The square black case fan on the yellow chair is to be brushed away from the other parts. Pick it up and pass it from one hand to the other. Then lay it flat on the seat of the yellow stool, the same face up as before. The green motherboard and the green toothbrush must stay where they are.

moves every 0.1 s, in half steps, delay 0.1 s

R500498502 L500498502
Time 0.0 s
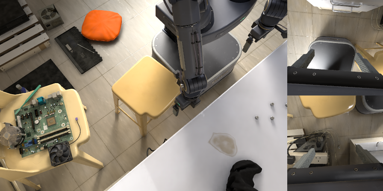C567 R532748345500600500578500562110e518625386 L612742417500600500422500438110e624618457

hold
R500496502e500504506 Le502504506
Re499508512 Le503508514
Re497512518 Le505514520
Re497516520 L500496502e506516524
Re496518524 Le506520528
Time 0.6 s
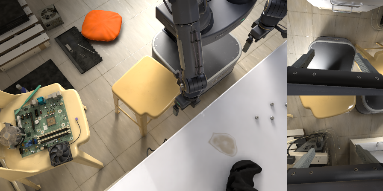C567 R532748345500600500578500562110e518626389 L612742417500600500422500438110e625619460

Re496522528 Le508524531
Re496526530 Le508528533
Re496526530 Le508530533
Re496528530 Le506532532
Re496528528 Le506532530
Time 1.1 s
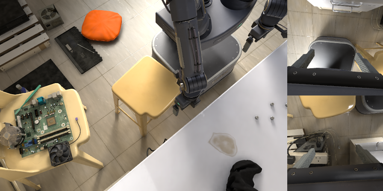C567 R532748345500600500578500562110e517632396 L612742417500600500422500438110e626626468

Re496528526 Le506532526
Re497526522 L500500500e504528524
R502500502e497524518 Le503526520
Re499518514 Le503520514
hold
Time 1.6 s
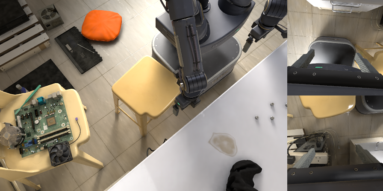C567 R532748345500600500578500562110e516639402 L612742417500600500422500438110e628633475

Re500508506 L502500502e502508506
hold
hold
hold
hold
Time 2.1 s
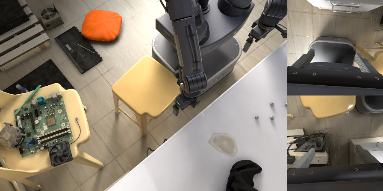C567 R532748345500600500578500562110e516641404 L612742417500600500422500438110e628635477

R492502501500498502500
R480504501502494502500 L500500502
R462506498506490504500
R448508497508486506500
R428512493507480508500
R410516492509474511500
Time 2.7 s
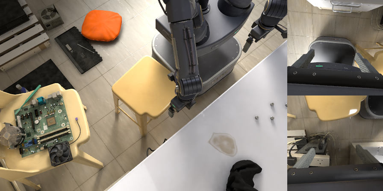C567 R525750344497600504574500567110e515642401 L612742417500600500422500438110e628635476

R396520489511470513500
R384522489513466515500
R381522488511466517500
R382520488511468519500
R383520484509466521500
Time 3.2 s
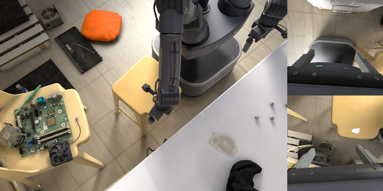C567 R499755340484598511553499584110e513647393 L612742417500600500422500438110e628635476

R387520483509466521500
R393518479507468522500
R399518476506470524500
R408516470506470526500
R416514467504472528500
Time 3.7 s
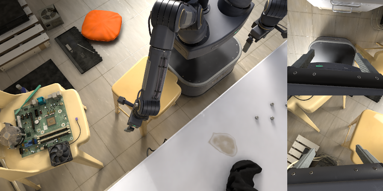C567 R472760336465593511529500596110e509654384 L612742417500600500422500438110e628635477

R420512461502472530500
R428512459502474530500
R431512455502474532500
R433512454500474532500
R431510453496474532500
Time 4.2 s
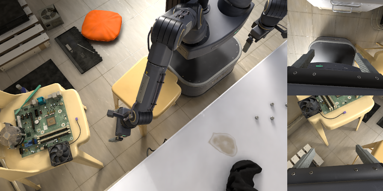C567 R449765325439579503503499600110e510664374 L612742417500600500422500438110e628635477

R431510453494474532500e506548464
R431510453494472532500
R433510454494472532500
R439508454492474530500
R449508459492478526500
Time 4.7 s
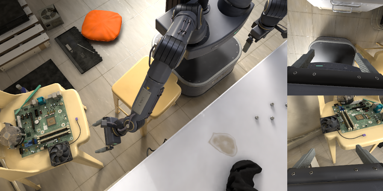C567 R433768314422561486482499598110e512677365 L612742417500600500422500438110e628635477

R456504467493482522500
R466502474493484518500
R477502481493488512500
R489502487496492506500
R494498496
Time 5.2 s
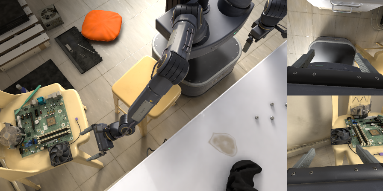C567 R420770305416544469465499594110e515690358 L612742417500600500422500438110e628635477

hold
hold
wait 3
R500496502
hold
hold
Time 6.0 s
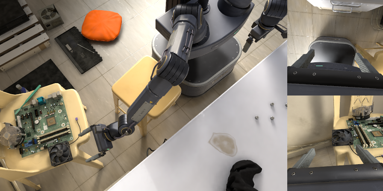C567 R420770304416543467464500593110e515691358 L612742417500600500422500438110e628635477

hold
R494500504
R484504503
R466510502
R454514501500502502500
R440518500
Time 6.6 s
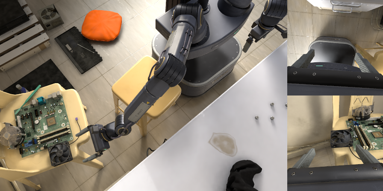C567 R415772304416543467464500593110e512693358 L612742417500600500422500438110e628635477

R434522500
R436522500498500500500
R440522498
R448522495
R456520491500500500500
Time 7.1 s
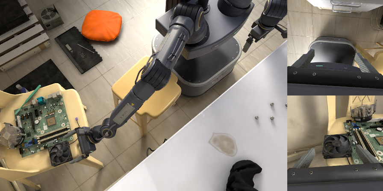C567 R399778303415542468465500594110e500706360 L612742417500600500422500438110e628635477

R466518492
R472514494
R482510495
R488506499
R496500500
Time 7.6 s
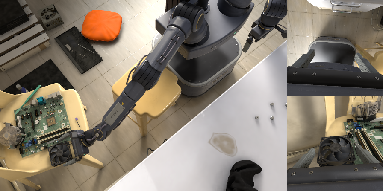C567 R391783301415542468465500594110e491716364 L612742417500600500422500438110e628635477

hold
hold
R502498502500500500460
R500498502500500500460
R500496502500500500460
hold
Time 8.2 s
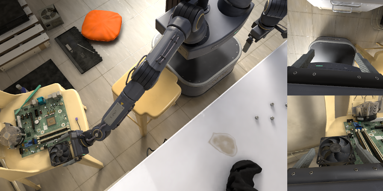C567 R391783301415542468465500594110e490717365 L612742417500600500422500438110e628635477

R502496500498500500460
R502498500498500500460
R502498502500500500490
R502490502500500500490
R504480502500500500490
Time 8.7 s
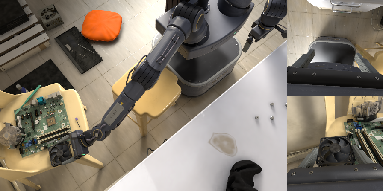C567 R391783301415542468465500594091e490716365 L612742417500600500422500438110e628635477

R508460505
R516444507
R525434510
R529434512
R525448512
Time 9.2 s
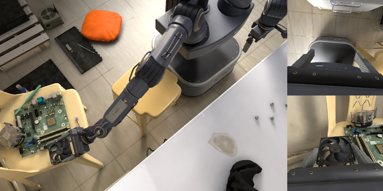C567 R394773302415542468465500594091e495705363 L612742417500600500422500438110e628635477

R517466509
R510482507
hold
hold
hold
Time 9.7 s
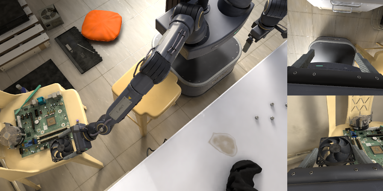C567 R398765304415542468465500594091e499696362 L612742417500600500422500438110e628635477

hold
hold
R500498502e519514487
Re531526478
Re533528478
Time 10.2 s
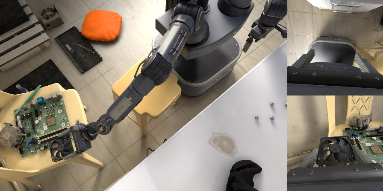C567 R398766304415542468465500594091e501697361 L612742417500600500422500438110e628635477

Re525526484
Re523522487
Re519522489
Re517520491
hold
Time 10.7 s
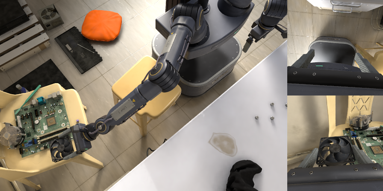C567 R398765304415542468465500594091e508703357 L612742417500600500422500438110e628635477

Re510518493
hold
Re510516495
hold
Re510514497
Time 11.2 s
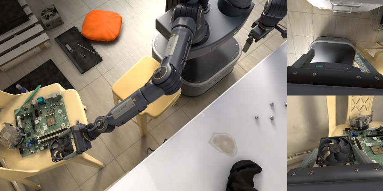C567 R398765304415542468465500594091e510707356 L612742417500600500422500438110e628635477

hold
Re506514496
hold
Re508516497
hold
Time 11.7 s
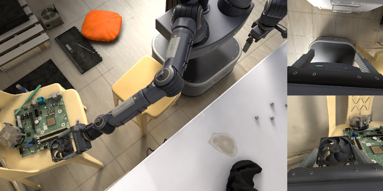C567 R398765304415542468465500594091e512709355 L612742417500600500422500438110e628635477

Re506516496
hold
R504496502500498500500
R507492508500494500500
R515486517498488500500
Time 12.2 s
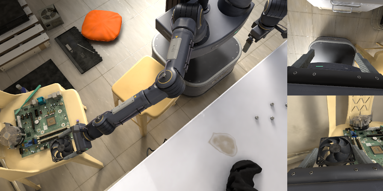C567 R399765304415542467464500593091e514711354 L612742417500600500422500438110e628635476

R524480528500480500500e493420514
R538476536500472500500e478386531
R545472541500466500500e461376548
R553468545500462500500e454378561
R557470544500460500500
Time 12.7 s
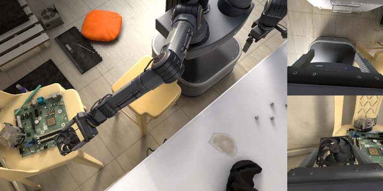C567 R407760312424542450444500583091e510690360 L612742417500600500422500438110e628635477

R555474544500460500500
R555480548500458498500
R555486550500458498500
R555492550500460500500
R555498550500460500500 L496500500
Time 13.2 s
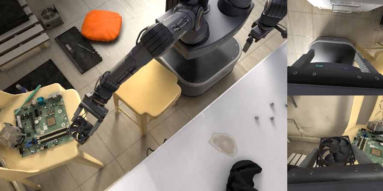C567 R421755324447542426419499558091e501670374 L612742417500600500422500438110e628635476

R557498552500460498500 L490500499500498502500
R555498552500460498500 L478500499502496502500
R555500552500460500500 L460500493506494504500
R555500554500460500500 L441500490510492507500
R555500554500460500500 L423500487511490511500
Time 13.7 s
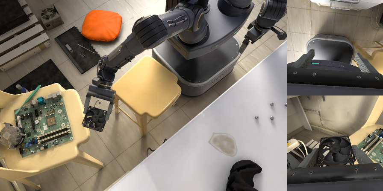C567 R436755336475542413404499527091e496667380 L606742415498600503424500435110e626636474

R557498556500460500500 L409502484511488511500
R555500556500460500500 L407502482511486511500
R554500558500460500500 L405502482511486513500
R555500556500460498500 L409500484511486515500
R556500558502460498500 L405500482511488515500
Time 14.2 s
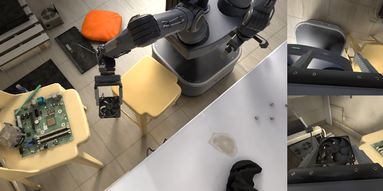C567 R450755350507542409400499492091e490669383 L582743410487598513432500427110e618640462

R554500558502460500500 L407500482511488513500
R556502560500458500500 L403502482511486513500
R556500560500458500500e477506519 L405502482509486515500
R554500562502460500500e476492535 L405500482509486515500
R554498562502460500500e477486541 L407500482509486515500
